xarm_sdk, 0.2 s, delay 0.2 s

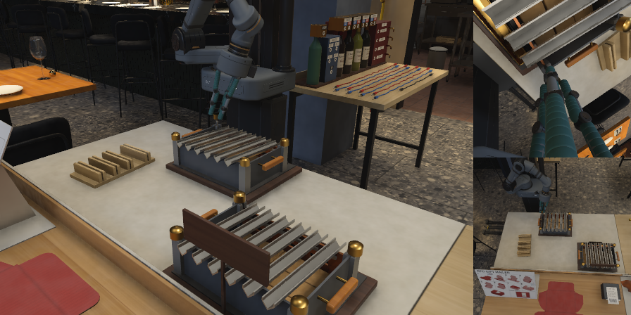R 326 193 141, 23 -22 -95, 94 30 16, 25. Base. Camera 1200 1071 544, -67 -61 -41, -67 74 0
arm.set_servo_cartesian([325.9, 192.8, 141.0, 170.5, 16.2, 105.0])
arm.set_gripper_position(168)
base.move(0.0, 0.0, 0.0)

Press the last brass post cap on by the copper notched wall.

arm.set_servo_cartesian([327.6, 193.3, 127.5, 169.4, 15.6, 104.4])
arm.set_gripper_position(109)
base.move(0.0, 0.1, 0.0)
